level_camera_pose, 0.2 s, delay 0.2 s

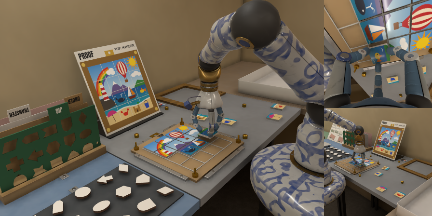R 139 451 895, 0 100 1, -4 -1 100, 45, tips 0 -29 147, 27 16 147, -27 16 147. Base. Camera 1321, -2 37 93, 100 6 0
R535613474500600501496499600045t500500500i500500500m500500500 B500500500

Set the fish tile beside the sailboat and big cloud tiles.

R535614473500600500495500600031t500508498i490494497m509494497
